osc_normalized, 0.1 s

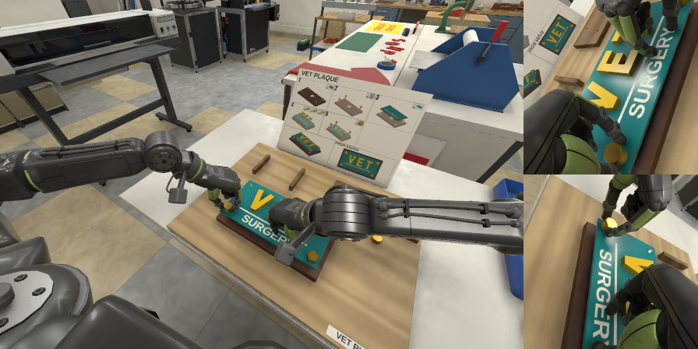R 350 92 71, 1 0 -100, 48 87 0, 18, tips 15 23 125, 15 70 125, 6 44 75, -10 40 66, -21 39 60. L 375 254 74, 0 0 -100, -65 76 0, 5, tips 6 -31 124, 26 -59 126, 7 -44 70, -10 -42 62, -22 -40 56. Base. Camera 94 34 529, 65 29 -70, 40 -92 0

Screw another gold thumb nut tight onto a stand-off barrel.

[-0.002, 0.001, 0.001, 0.000, 0.000, 0.000, 0.63, 0.000, 0.000, 0.000, 0.000, 0.000, 0.000, 0.000, 0.000, 0.000, 0.000, 0.000, 0.000, 0.000, 0.000, 0.000, 0.000, 0.000, 0.000, 0.000, 0.000, 0.000, 1.00, -0.037, 0.065, 0.015, 0.035, -0.060, 0.020, 0.000, 0.000, 0.000, 0.000, 0.000, 0.000, 0.000, 0.000, 0.000, 0.000, 0.000, 0.000]
